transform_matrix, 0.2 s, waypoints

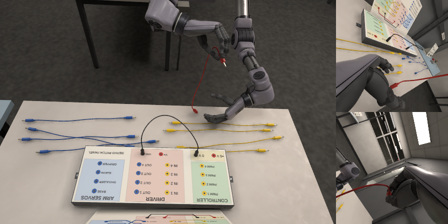R 710 26 391, 51 53 -68, -16 83 53, 5, tips 15 34 124, 21 56 126, 5 52 124, -11 49 121, -29 50 109. L 667 56 82, -40 -88 -25, -87 28 41, 81, tips 15 2 124, 25 -92 126, 5 -96 125, -15 -96 122, -38 -92 108. Base. Camera 1286 -153 839, -61 3 -79, -1 100 4
right matrix: -0.845 -0.162 0.509 0.710 0.159 0.833 0.529 0.026 -0.510 0.529 -0.678 0.391; gripper: 0.005; thumb: 0.015 0.034 0.124; index: 0.021 0.056 0.126; middle: 0.005 0.052 0.124; ring: -0.011 0.049 0.121; little: -0.029 0.050 0.109
left matrix: 0.286 -0.870 -0.401 0.667 -0.384 0.280 -0.880 0.056 0.878 0.405 -0.254 0.082; gripper: 0.081; thumb: 0.015 0.002 0.124; index: 0.025 -0.092 0.126; middle: 0.005 -0.096 0.125; ring: -0.015 -0.096 0.122; little: -0.038 -0.092 0.108
base: 0.000 0.000 0.000

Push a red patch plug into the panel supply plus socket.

right matrix: -0.845 -0.162 0.509 0.710 0.159 0.833 0.530 0.026 -0.510 0.529 -0.679 0.392; gripper: 0.000; thumb: 0.019 0.051 0.119; index: 0.020 0.042 0.120; middle: 0.005 0.051 0.124
left matrix: 0.160 -0.894 -0.418 0.667 -0.466 0.305 -0.830 0.053 0.870 0.328 -0.368 0.078; gripper: 0.063; thumb: 0.015 -0.009 0.124; index: 0.024 -0.082 0.126; middle: 0.005 -0.085 0.125; ring: -0.014 -0.085 0.122; little: -0.036 -0.082 0.110
